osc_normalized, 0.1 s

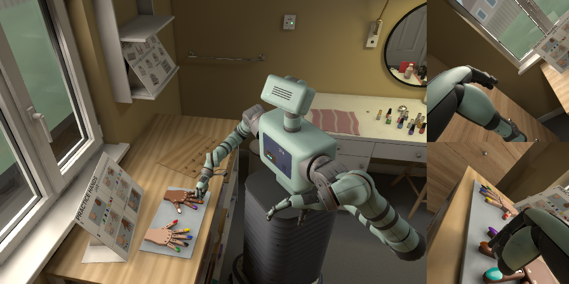R 352 -216 813, 23 21 -95, 85 43 31, 0, tips 17 38 67, 14 41 105, 5 37 63. L 353 365 1250, 38 -18 -91, -82 38 -42, 81, tips 13 10 103, 18 -89 104, 3 -90 105. Base. Camera 783 802 1930, -37 -73 -58, -88 47 -3

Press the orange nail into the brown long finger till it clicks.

[0.002, 0.000, 0.062, 0.000, 0.000, 0.000, 1.00, 0.000, 0.000, 0.000, 0.000, 0.000, 0.000, 0.000, 0.000, 0.000, 0.002, -0.001, -0.001, 0.000, 0.000, 0.000, -1.00, 0.000, 0.000, 0.000, 0.000, 0.000, 0.000, 0.000, 0.000, 0.000, 0.000, 0.000, 0.000]
